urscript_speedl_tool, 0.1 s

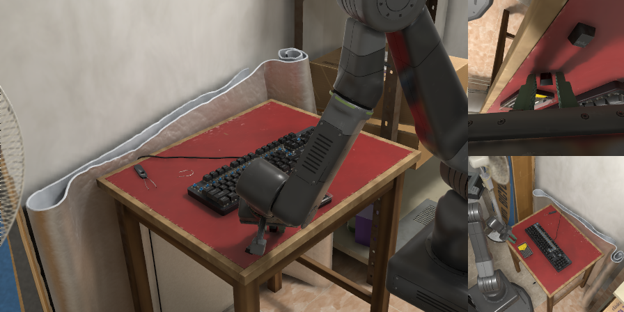R 47 693 923, 10 82 57, -98 0 18, 27. Base. Camera 710, -2 49 87, 100 5 0

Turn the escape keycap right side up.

speedl(in_tool([-0.006, 0.000, -0.002, 0.00, 0.00, 0.00]), a=5)
rq_move(219)
set_base([0.000, 0.000, 0.00])
